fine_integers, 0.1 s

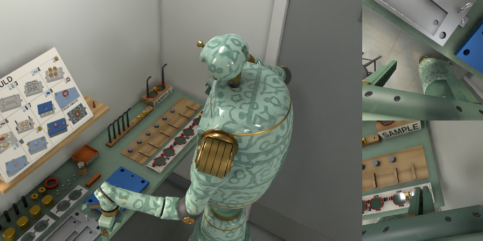R 212 -611 956, 40 -13 -91, -32 -95 0, 4. L 386 263 910, 0 0 -100, 0 -100 0, 110. Base. Camera -93 1138 2321, 18 -73 -66, -97 -26 1
21173,-61070,95647,29615,-4879,6539,424,38648,26319,91015,31413,-7,-25,11000,0,0,0

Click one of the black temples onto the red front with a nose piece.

21285,-61064,95709,29654,-4753,6545,0,38646,26332,91021,31410,-5,-19,11000,0,1,-2
